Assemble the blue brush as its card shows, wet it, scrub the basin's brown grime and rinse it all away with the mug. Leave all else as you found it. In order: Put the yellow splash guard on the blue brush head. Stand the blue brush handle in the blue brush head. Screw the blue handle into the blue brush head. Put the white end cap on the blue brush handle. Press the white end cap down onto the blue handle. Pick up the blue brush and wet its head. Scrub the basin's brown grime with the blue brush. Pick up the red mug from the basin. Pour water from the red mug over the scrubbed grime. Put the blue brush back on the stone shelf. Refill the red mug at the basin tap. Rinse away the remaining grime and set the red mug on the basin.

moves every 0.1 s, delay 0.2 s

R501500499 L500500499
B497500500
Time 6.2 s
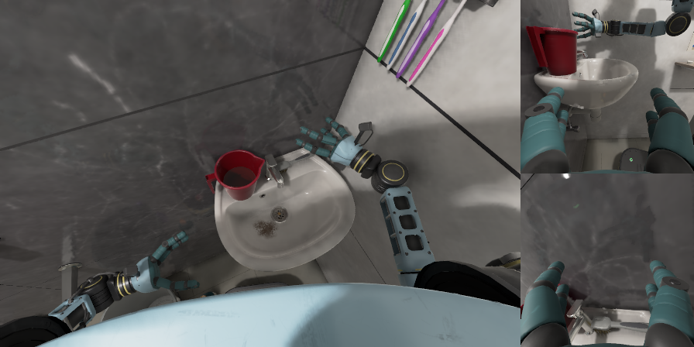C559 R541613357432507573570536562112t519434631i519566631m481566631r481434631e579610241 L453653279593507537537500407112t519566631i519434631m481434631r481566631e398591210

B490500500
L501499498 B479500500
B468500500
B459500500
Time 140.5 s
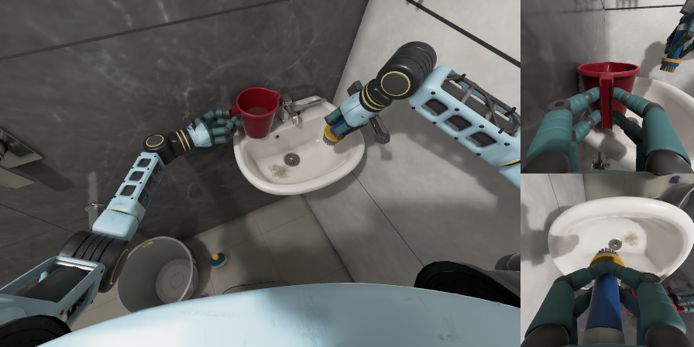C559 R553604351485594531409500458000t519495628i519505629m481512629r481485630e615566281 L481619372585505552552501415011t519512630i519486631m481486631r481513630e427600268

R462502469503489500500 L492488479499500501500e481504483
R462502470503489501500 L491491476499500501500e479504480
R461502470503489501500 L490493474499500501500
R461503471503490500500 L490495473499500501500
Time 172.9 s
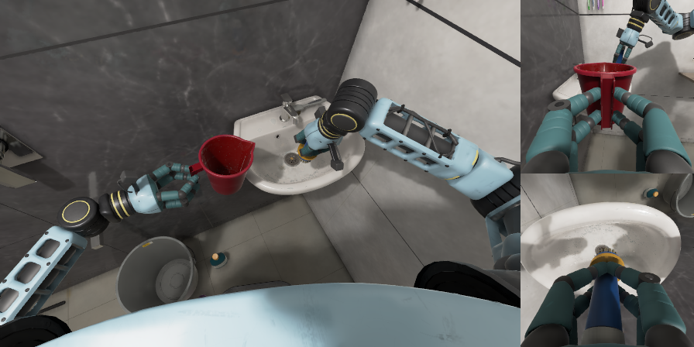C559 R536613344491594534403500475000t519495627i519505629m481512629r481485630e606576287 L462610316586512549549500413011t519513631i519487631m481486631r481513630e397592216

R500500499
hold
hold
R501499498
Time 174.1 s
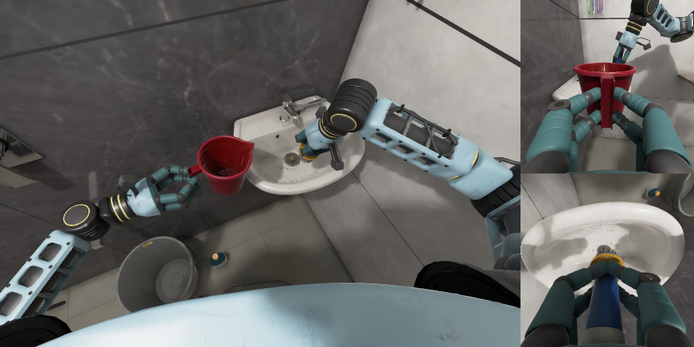C559 R537614344493594534403501476000t519495627i519505629m481512629r481485630e606576287 L461610316587510549549500413011t519513631i519487631m481486631r481513630e398593215

B500500496
B499500488
B498499478
B498499470
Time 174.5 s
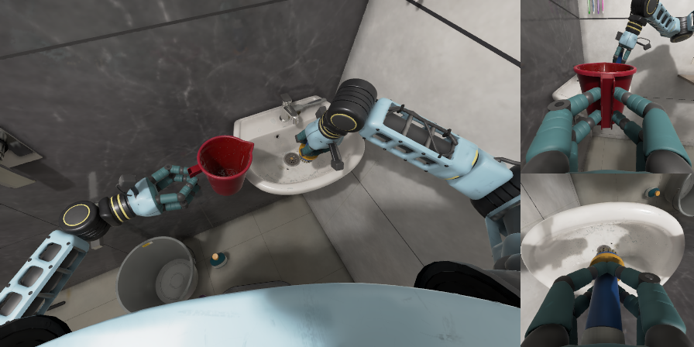C559 R537614344493594534403501476000t519495627i519505629m481512629r481485630e606576287 L461610316587510549549500413011t519513631i519487631m481486631r481513630e398593215

L501499498 B497499462
R501499499 B497499455
B496499447
B496499441
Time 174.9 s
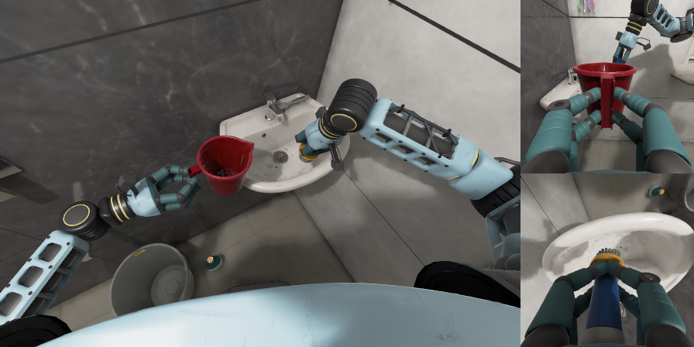C559 R537614344493594534403501476000t519495627i519505629m481512629r481485630e606576287 L461610316587510549549500413011t519513631i519487631m481486631r481513630e398593215

B495499435
B495499430
Lt499475487m500541468r500462472 B494499426
B494499423
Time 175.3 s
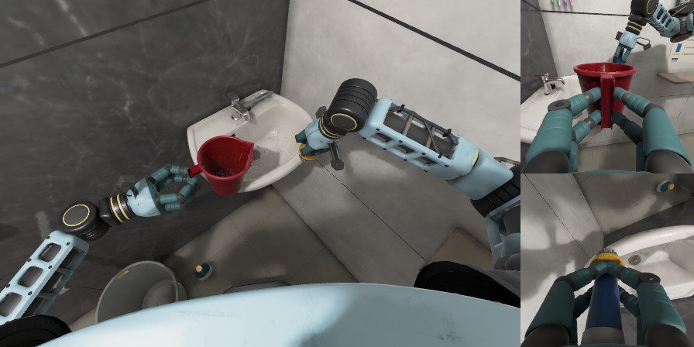C559 R537614344493594534403501476000t519495627i519505629m481512629r481485630e606576287 L461610316587510549549500413011t519513631i519487631m481486631r481513630e398593215

B494498420
B494498418
B494499418
B494499419
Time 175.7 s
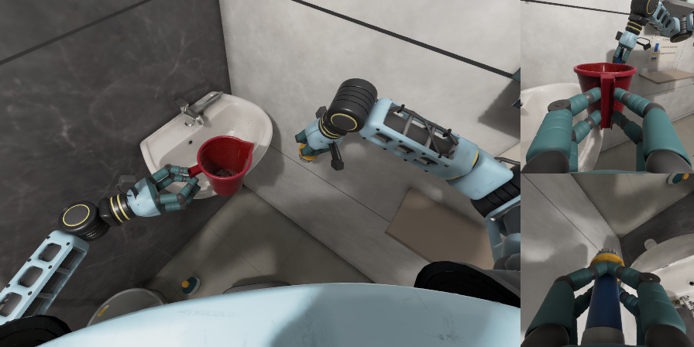C559 R537614344492594534403501476000t519495627i519505629m481512629r481485630e606576287 L461610316587510549549500413011t518514631i519487631m481486631r481513630e398593215

B494499420
B494498422
B495499425
B495499429
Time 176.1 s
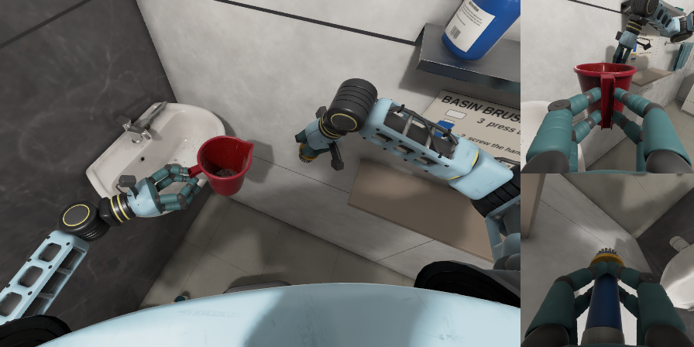C559 R537614344492594534403501476000t519495628i519505629m481512629r481485630e606576287 L461610316587510549549500413011t518514631i519487631m481486631r481513630e398593215

B495499434
B495498441
L500499498501500501500 B496499447
B497499454
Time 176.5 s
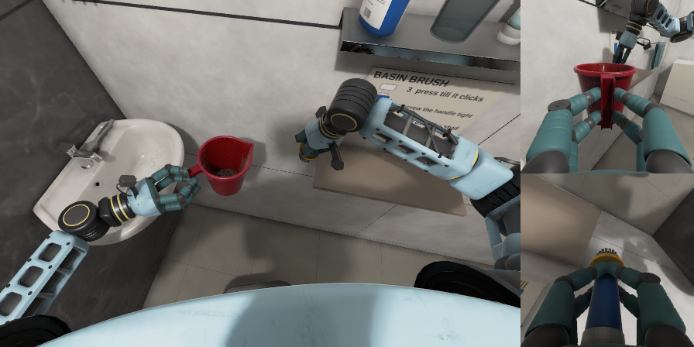C559 R537614344492594534403501476000t519495627i519505629m481512629r481485630e606576287 L461610316587510549549500413011t518514631i519487631m481486631r481513630e398593215

B497499461
B498499470
B499500478
B499500487
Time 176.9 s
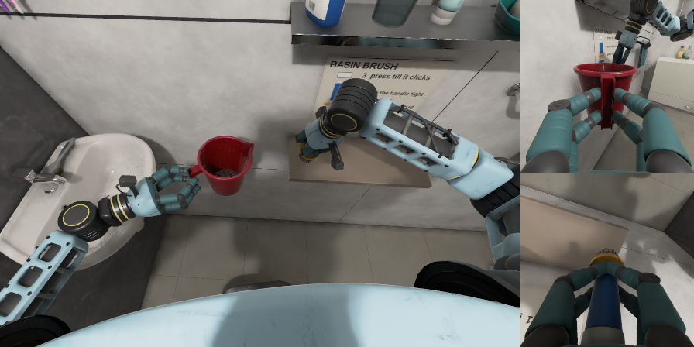C559 R537614344492594534403501476000t519495627i519505629m481512629r481485630e606576287 L461610316587511549549501413011t518514631i519487631m481486631r481513630e398593215

hold
hold
hold
hold
